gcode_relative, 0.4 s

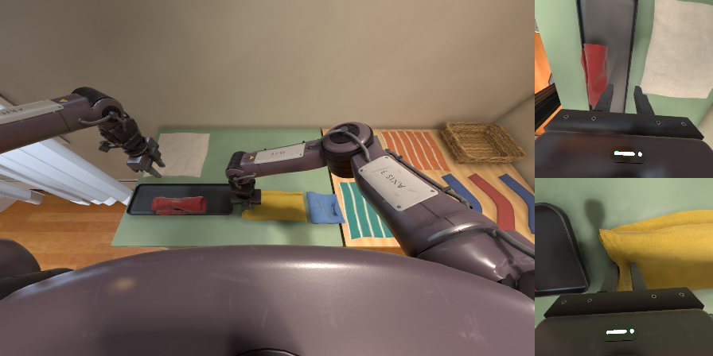R 392 80 793, 0 -1 -100, -2 -100 1, 22. L 477 407 942, 0 0 -100, 100 0 0, 37. Base. Head 0 60. Camera 122 4 1508, 49 0 -87, 0 -100 0

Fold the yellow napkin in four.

T1 G91 G1 X0.4 Y-7.5 Z0.1 A0.0 B-0.1 C0.1 S12.3
